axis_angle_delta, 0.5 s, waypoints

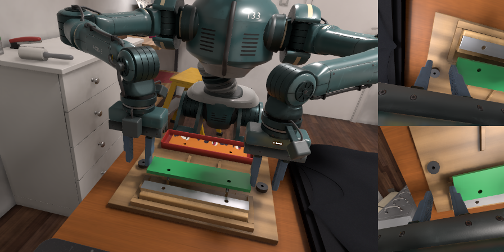R 504 -142 73, -1 -1 -100, 0 100 -1, 34. L 502 131 73, 0 1 -100, 0 -100 -1, 34. Base. Camera 936 34 400, -88 -14 -46, -20 98 8

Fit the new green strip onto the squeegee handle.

right position: 0.0 0.5 -0.8; rotation: 0.95 -0.30 -0.02 1.0; gripper: 3.5
left position: 0.1 -0.4 -0.8; rotation: -0.91 -0.33 -0.24 0.7; gripper: 3.5
base: 0.0 0.0 0.0
